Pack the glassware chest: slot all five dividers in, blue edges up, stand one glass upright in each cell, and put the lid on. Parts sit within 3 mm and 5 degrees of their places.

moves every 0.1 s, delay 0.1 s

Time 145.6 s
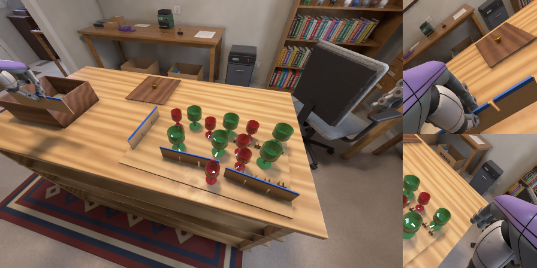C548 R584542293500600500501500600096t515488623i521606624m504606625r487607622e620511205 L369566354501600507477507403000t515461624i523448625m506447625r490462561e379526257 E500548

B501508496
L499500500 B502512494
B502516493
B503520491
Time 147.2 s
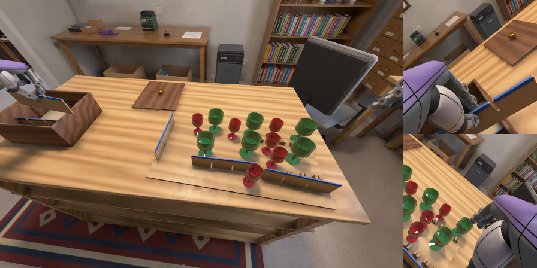C548 R584542293500600500501500600096t515488623i521606624m504606625r487607622e621511205 L369566354501600507477507403000t515461624i523448625m506447625r490462561e379526257 E500548

B505538482
B505537482
B505535483
B505532485
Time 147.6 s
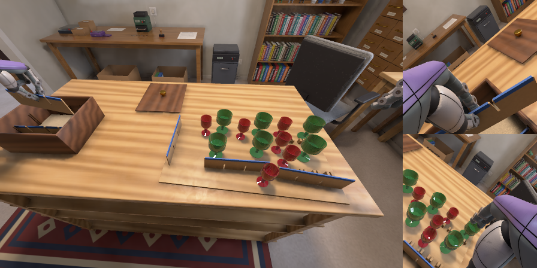C548 R584542293500600500501500600096t515488623i521606624m504606625r487607622e621511205 L369566354501600507477507403000t515461624i523448625m506447625r490462561e379526257 E500548

B505530486
B504527487
B503523489
B502519491
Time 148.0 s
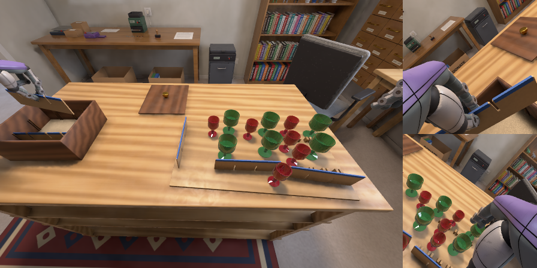C548 R584542293500600500501500600096t515488623i521606624m504606625r487607622e621511205 L369567354501600506477507403000t515461624i523448625m506447625r490462561e379526257 E500548

B502516492
B502512494
B501508496
B501504498
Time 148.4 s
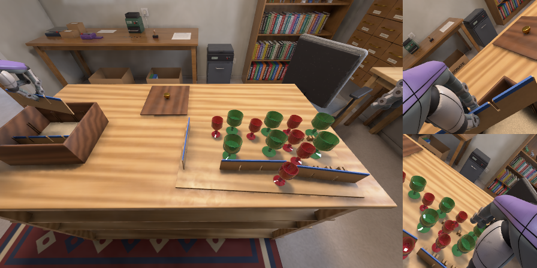C548 R584542293500600500501500600096t515488623i521606624m504606625r487607622e621511205 L369566354501600507477507403000t515461624i523448625m506447625r490462561e379526257 E500548

hold
hold
hold
hold
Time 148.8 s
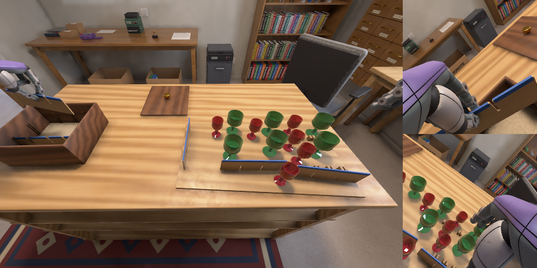C548 R584542293500600500501500600096t515488623i521606624m504606625r487607622e620511205 L369566354501600507477507403000t515461624i523448625m506447625r490462561e379526257 E500548

L498503499501498500500
L497506499501497501500
L497507499501497501500
L498507500501498501500
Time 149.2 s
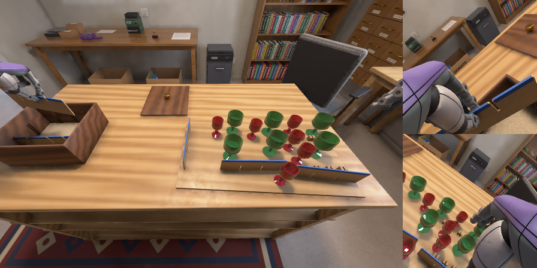C548 R584542293500600500501500600096t515488623i521606624m504606625r487607622e620511205 L368568354500600508480508402000t515461624i523448625m506447625r490462561e378527255 E500548

L499505500
L500502500500499500500
hold
hold
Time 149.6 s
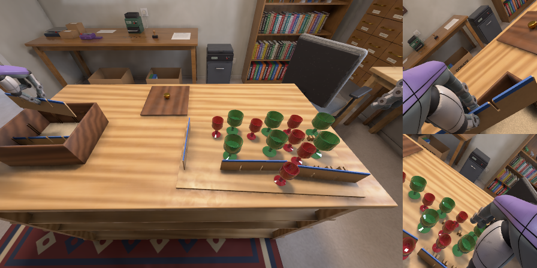C548 R584542293500600500501500600096t515488623i521606624m504606625r487607622e620511205 L368569354500600508481508402000t515461624i523448625m506447625r490462561e378527255 E500548

L499503500
L499507500499500499500
L499514501
L500518501500499499500
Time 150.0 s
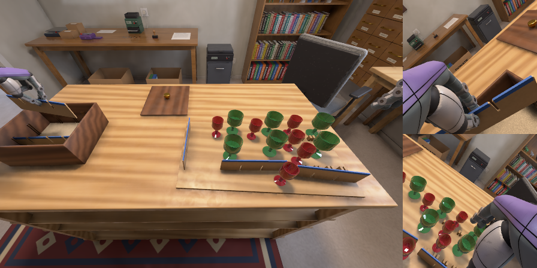C548 R584542293500600500501500600096t515488623i521606624m504606625r487607622e620511205 L367572354500600507481507402000t515461624i523448625m506447625r490462561e378528256 E500548

L501518501500495499500
L500514501500490500500
L500511502500487500500
L501509502500487500500
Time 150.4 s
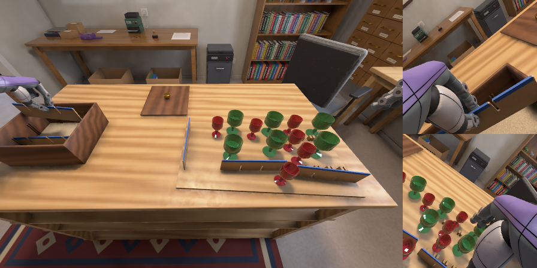C548 R584542293500600500501500600096t515488623i521606624m504606625r487607622e620511205 L368579354500600507493507400000t515461624i523448625m506447625r490462561e378529254 E500548

L500508501500488500500
L500507501500490500500
hold
hold
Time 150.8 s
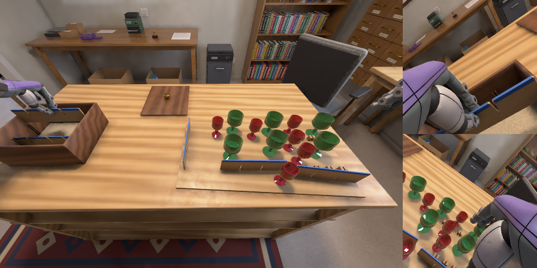C548 R584542293500600500501500600096t515488623i521606624m504606625r487607622e620511205 L368582355499600507507507400000t515461624i523448625m506447625r490462561e377529254 E500548

hold
L499502500500500501500
L499504500
L500504500500498500500
hold
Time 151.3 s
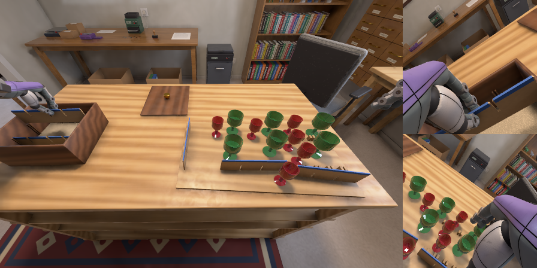C548 R584542293500600500501500600096t515488623i521606624m504606625r487607622e620511205 L368583355499600507507507401000t515461624i523448625m506447625r490462561e377530254 E500548

L500501500
L501501500500502500500
L501501500500503500500
hold
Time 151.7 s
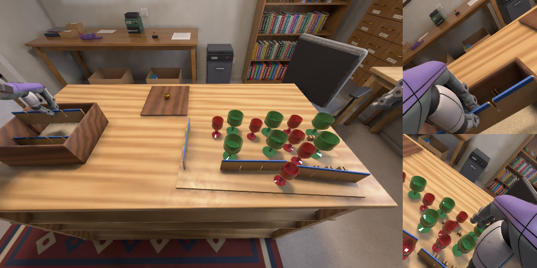C548 R584542293500600500501500600096t515488623i521606624m504606625r487607622e620511205 L368583355499600507507507401000t515461624i523448625m506447625r490462561e377530254 E500548

L500501500
L500501500500499500500
L499501500500498500500
L499501500500497501500
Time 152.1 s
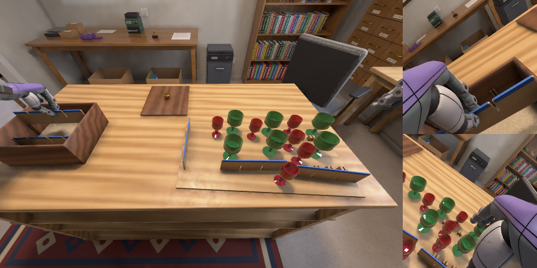C548 R584542293500600500501500600096t515488623i521606624m504606625r487607622e620511205 L368583355499600507507507401000t515461624i523448625m506447625r490462561e377530254 E500548

L499501500500499500500
L499501500500501500500
L500501500500503500500
L500501499
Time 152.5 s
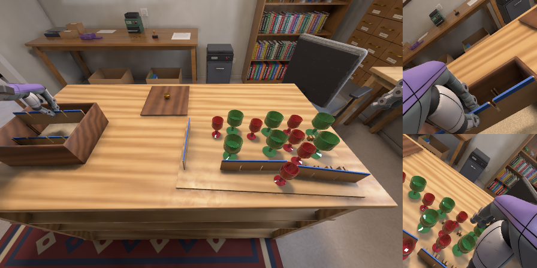C548 R584542293500600500501500600096t515488623i521606624m504606625r487607622e620511205 L368584355499600507508507401000t515461624i523448625m506447625r490462561e377530254 E500548

L500501500
L500501500500499500500
L501501500500497500500
L501501500
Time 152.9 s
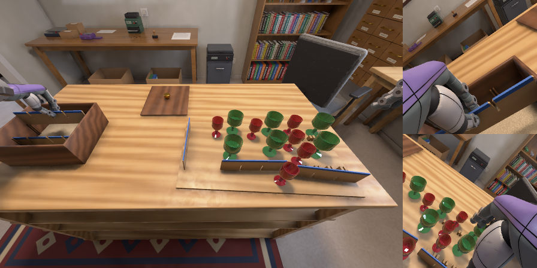C548 R584542293500600500501500600096t515488623i521606624m504606625r487607622e620511205 L368584355499600507507507401000t515461624i524448625m506447625r490462561e377530254 E500548

hold
L500501500500502500500
L499501500500503500500
L499501500
